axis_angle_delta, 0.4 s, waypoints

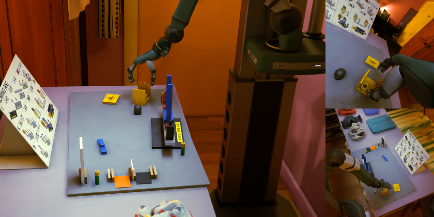R -54 -517 105, 11 -5 -99, -41 -91 0, 69, tips 15 5 124, 24 89 125, 7 89 125. Base. Camera 1680 -644 885, -88 11 -46, 11 99 4

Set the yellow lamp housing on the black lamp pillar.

position: 0.0 -0.1 -7.6; rotation: 0.12 0.93 -0.36 0.2; gripper: 6.9; thumb: 0.0 0.0 0.0; index: 0.0 0.0 0.0; middle: 0.0 0.0 0.0
base: 0.0 0.0 0.0
